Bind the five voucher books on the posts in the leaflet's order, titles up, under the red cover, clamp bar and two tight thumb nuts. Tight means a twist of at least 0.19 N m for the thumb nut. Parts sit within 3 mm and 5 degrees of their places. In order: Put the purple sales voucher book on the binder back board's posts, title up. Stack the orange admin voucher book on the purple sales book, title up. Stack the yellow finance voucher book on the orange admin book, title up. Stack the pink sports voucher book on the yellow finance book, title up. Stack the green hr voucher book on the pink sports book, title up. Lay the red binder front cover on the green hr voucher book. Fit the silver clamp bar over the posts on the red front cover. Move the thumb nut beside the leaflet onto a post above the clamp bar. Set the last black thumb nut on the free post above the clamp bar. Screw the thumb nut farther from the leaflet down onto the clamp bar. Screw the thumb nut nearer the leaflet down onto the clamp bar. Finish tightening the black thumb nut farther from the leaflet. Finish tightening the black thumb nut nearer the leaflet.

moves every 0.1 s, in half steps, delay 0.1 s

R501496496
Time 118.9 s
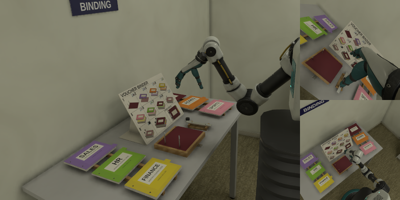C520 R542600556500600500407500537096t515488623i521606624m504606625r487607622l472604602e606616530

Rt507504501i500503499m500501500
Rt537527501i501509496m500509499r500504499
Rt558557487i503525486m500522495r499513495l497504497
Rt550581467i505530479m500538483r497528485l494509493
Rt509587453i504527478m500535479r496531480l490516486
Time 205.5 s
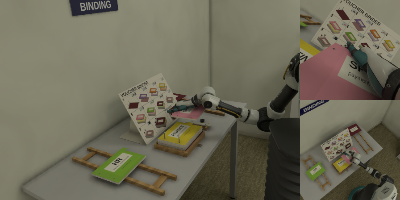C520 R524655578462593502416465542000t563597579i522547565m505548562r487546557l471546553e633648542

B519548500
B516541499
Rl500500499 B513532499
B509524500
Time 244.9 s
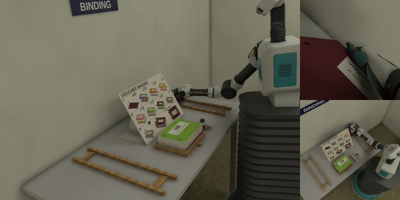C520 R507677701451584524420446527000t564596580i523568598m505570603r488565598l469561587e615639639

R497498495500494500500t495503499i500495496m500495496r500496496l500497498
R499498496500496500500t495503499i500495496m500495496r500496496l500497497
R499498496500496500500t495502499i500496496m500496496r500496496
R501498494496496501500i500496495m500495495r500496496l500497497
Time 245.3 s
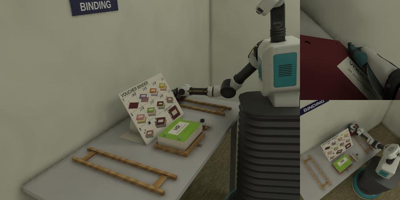C520 R506677701450584522420446525000t559598579i523562593m505564598r488560593l470556583e615638640

R501498494491498502500i500496495m500496495r500496496l500497497
R503496495489504504500t499500500m500497496l500499499
R502492492486506505500t498501500i499498497m500497497r500498497l501499499
R500490490484508506500i499498498m500498497
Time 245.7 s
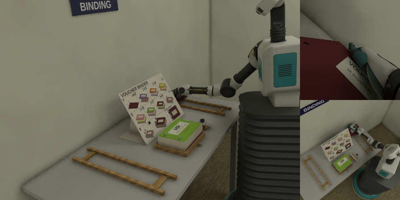C520 R506678700449584517420446527000t555599578i523557588m505559592r488555588l470553579e615637641

R500490492484508506500t498501499i500499498
R498490493486512507500i500499498m500499498r500499499
R498490493486514507500i500499498m500499498r500499498l500499499
R498492491486516507500t501500500i500499498
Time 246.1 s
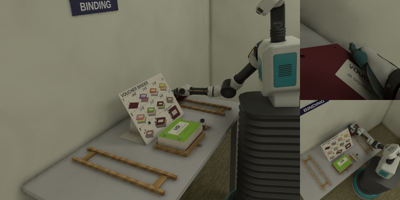C520 R505677699446583511425446538000t553601577i522555585m505557589r488554586l471553579e615638640

R499492494488516505500i500499498m500499498r500499498
R501494496493510502500i500499498m500499498l500499499
Ri500499498m500499498r500499498
R501492496i500499498m500499498
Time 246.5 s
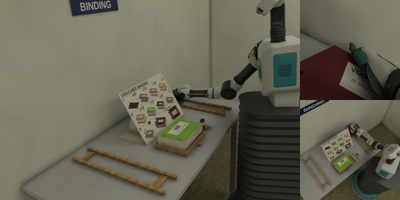C520 R504676698444582510431447549000t554601577i522554583m505556586r488553584l471552578e614639638

Ri500499498m500499498r500499498l500499499
Ri500499498m500499498
R502494499i500499498m500499498r500499498
Rm500499498
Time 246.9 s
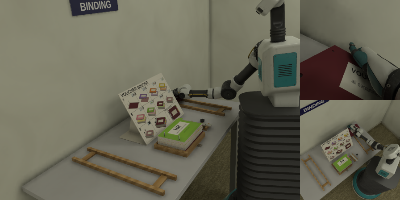C520 R504676698444582510431447550000t554601577i522553580m505554584r488552582l471551577e614639638

R502492499i500499498m500499498
Rm500499498r500499499
hold
R501494496i500499498m500499498r500499499
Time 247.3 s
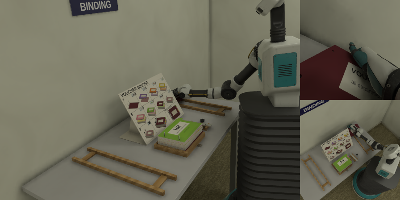C520 R504675698444582510431447549000t554601577i522552578m505553581r488551580l471550577e615639638

Rr500499499
R501492496m500499498r500499499
Ri500499498r500499499
Rm500499498r500499499
R502494499r500499498
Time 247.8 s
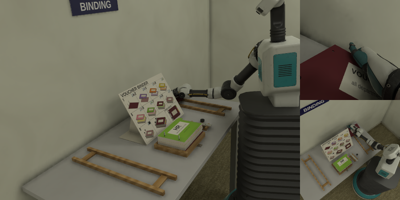C520 R504675698444582510431447549000t554601577i522551576m505552579r488550579l471550577e615639638

R502492499i500500498m500499498
hold
Rm500500498r500499499
Ri500500498m500500498r500499499
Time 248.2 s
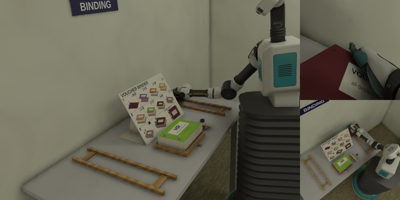C520 R504674698444582510431447549000t554601577i522550574m505551577r488549577l471550577e615639638

R501492496
Rm500500498r500500498
Ri500500498
R502494499m500500498
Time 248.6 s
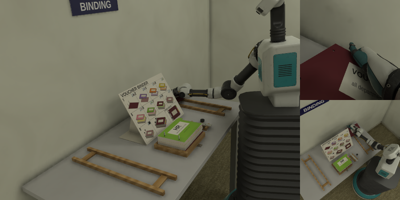C520 R504674698444582510431447549000t554601577i522550572m505551574r488548575l471550577e615639638

Rr500500499
R502492499i500500498m500500498r500500499
Rr500500499
Rm500500498r500500499
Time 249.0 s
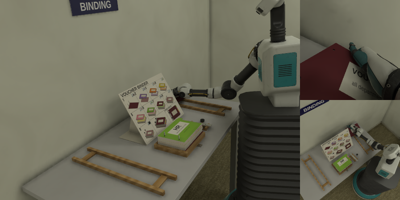C520 R504674698444582510431447549000t554601577i522550570m505551572r488548574l471550577e615639638

Ri500500498r500500499
Rm500500498r500500499
Rr500500499
Ri501500499m500500498r500500499
Rr500500499
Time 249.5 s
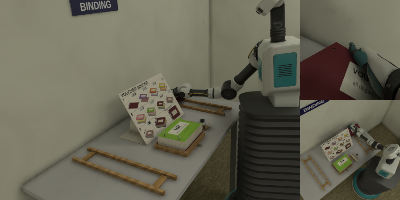C520 R504674698444582510431447549000t554601577i522550568m505551570r488548573l471550577e615639638

Ri500500499m500500498r500500499
R501494496i500500499r500500499
Rr500500499
Ri500500499m500500499r500500499
Rr500500499
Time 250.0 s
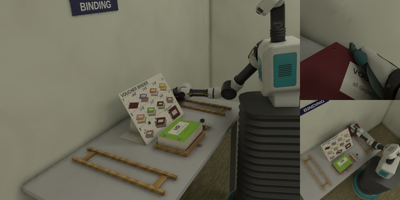C520 R504673698444582510431447549000t554601577i523550567m505551567r488548571l471550577e615639638

Ri500500499m500500499r500500499
Rm500500498r500500499
Ri500500498r500500498l500499499
hold
R502494499m500500498
Ri500500498r500500498
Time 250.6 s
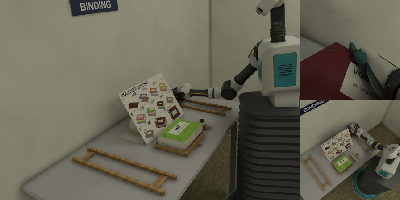C520 R504673698444582510431447549000t554601577i523549566m505550565r488548568l471550576e615639638

Ri500500499m500500499r500500499l500499498
hold
Rm500500499r500500499
Ri500500498m500500497r500500498l500499499
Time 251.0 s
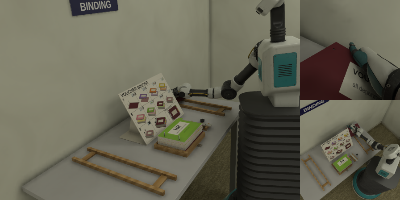C520 R504673698444582510431447549000t554601577i523549566m505550564r488548567l471549574e615639638

R501492496l500499499
R501484496499500498500r500500498
R500476498498498493500i500500497m500501497r500500498l500499499
R500468500501496488500t502499501r500500498l500499499
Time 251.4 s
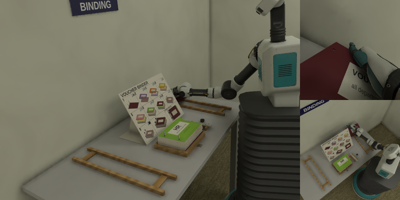C520 R504672698445583509430448550000t554601577i523548565m505549563r488548565l471548573e615639638

R501460496504492482500t505498502i500500499m500500499l500499498
R504448491508486473500t507497502i500501499m500500499r500500499
R521446474508486473500t508496502r500500499l500499498
R542452453506492483500r500500499
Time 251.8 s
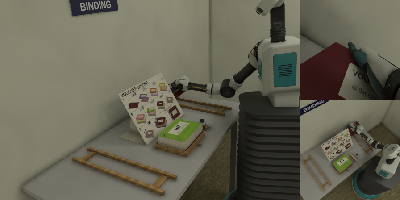C520 R505664697457590509420457543000t559599579i522547564m505548562r488548563l471547571e614637640

R563466433502496492500i500500497m500501497r500500497l500499498
R574468421499498496500
R580472416499498496500m500501497l500499498
R580474416499498494500i501501497m500501497r500500497
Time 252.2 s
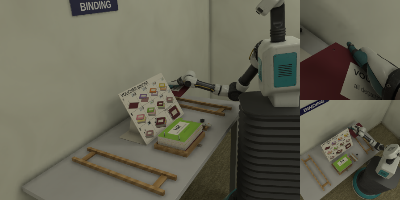C520 R518657683462592510417461540000t563597579i522547563m505548560r488548561l471546569e626644640

R578474414499496494500m500501497l500500498
R578472416499496494500i500501497m500501497l500500498
R578474416m500501497r500501497
R572476421499498496500i500501497l500500498
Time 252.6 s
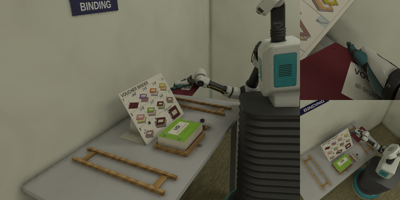C520 R535652667465593510415464538000t563597579i523547562m505547559r488547559l471545566e641649636

R559480436499498496500m500501497r500501497
R539486456
R523492475i500501497r499501497l500500498
R509496488500500498500m500501497
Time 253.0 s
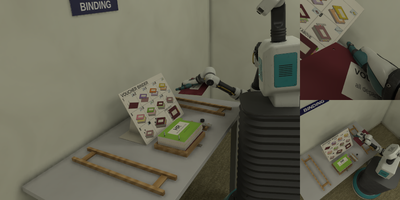C520 R545649655466594510414465537000t563597579i523546561m505547559r488546557l471545565e650653629

Rr500501497
Rr500501497l500500498
hold
R500496498r500501497
Rl500500499
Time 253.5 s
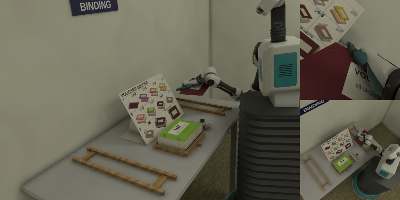C520 R546649655467594510414466537000t563597579i523546561m505547559r488544554l471545562e650654627

Rr500501497l500500499 B500502500
Rl500500499 B501508500
Rr500501497l500500499 B502518500
Rm500501497l500500499 B503528500
Rl500500499 B504536500
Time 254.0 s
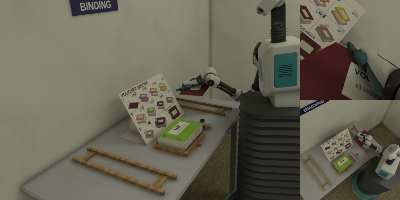C520 R545650652467594510414466537000t563597579i523546561m505547558r488544553l471545560e649654623

Ri500501497l500500499 B505544500
Rl500500499 B506551501
Rl500500499 B506557501
Rl500500499 B507563500
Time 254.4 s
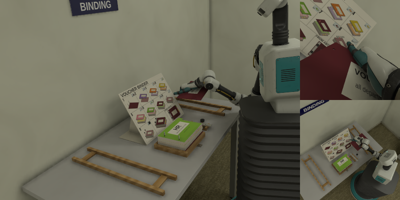C520 R539649634467594510414466537000t563597579i523546561m505547558r488544553l471546559e643654606

Rm500501497l500500499 B507567500
Rl500500499 B508569500
Rl500500499 B508571501
Rl500500499 B508571501
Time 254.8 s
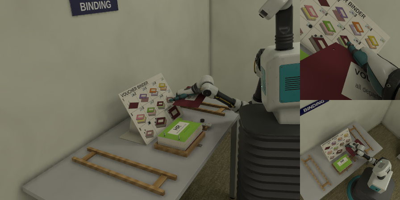C520 R531649607467594510414466537000t564597579i522546561m505547558r488544553l471546558e634654580

Rl500500499 B507568501
Rl500500499 B507567500
Rl500500499 B507562500
Rl500500499 B506557500
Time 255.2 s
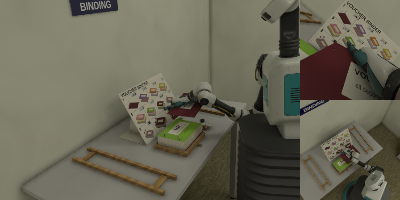C520 R521649579467594510413466537000t564597579i522546561m505546558r488544553l471546557e626653552

Rl500500499 B506551500
Rl500500499 B505544500
Rl500500499 B504535500
B502526500
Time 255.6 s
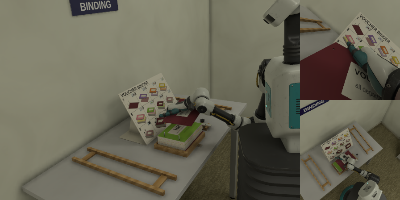C520 R514649558467594510413466537000t564597579i522546561m505546558r488544553l471546556e619653531

Rl500500499 B502516500
B501507500
Rl500500499
hold
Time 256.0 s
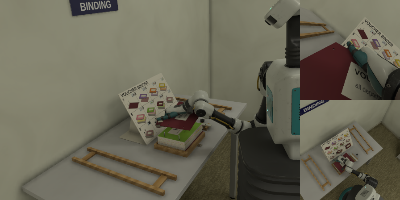C520 R512649550467594510414466537000t564597579i522546561m505546558r488544553l470546555e616653524

Rl500500499
hold
hold
Rl500500499
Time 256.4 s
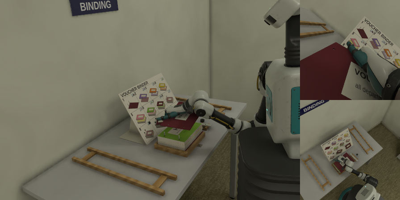C520 R512649551467594510414466537000t564597579i522546561m505546558r488544553l470546554e616653523

hold
hold
R498500501l500500499
R493506504
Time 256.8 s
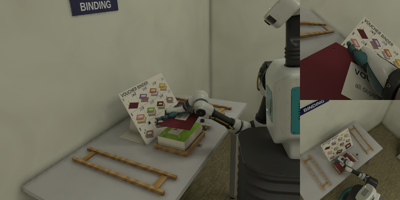C520 R512649551467594510414466537000t564597579i522546561m505546558r488544553l471546553e616653523

R485514513
R479518518l500500499
R482514516
R487510509500500498500
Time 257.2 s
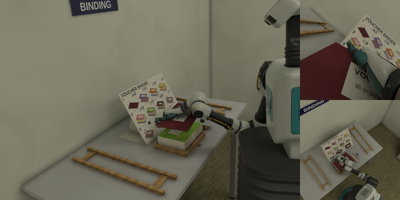C520 R509652553467594510413466537000t563597579i522546560m505546558r488544553l471545553e615653525

hold
Rl500500499
hold
hold
